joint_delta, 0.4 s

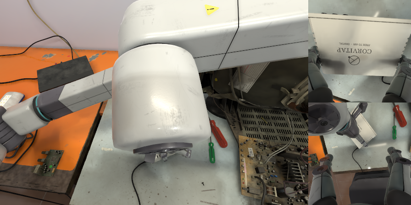R joints 130 19 -92 121 -84 83 19, 376 34 201, 30 6 -95, -11 -99 -10, 126, tips 0 -75 146, 12 74 147, -12 74 147. L joints 75 35 -68 109 -112 96 -83, 481 59 20, 4 -8 -100, -87 -49 0, 126, tips 0 95 131, 12 -93 134, -12 -94 134. Torso joints 145. Camera 225 11 534, 61 9 -79, 11 -99 -3

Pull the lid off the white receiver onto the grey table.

R510451408598269476672500t500500500i500500500m500500500 L499500499498499498497500t500473513i500520510m500521511
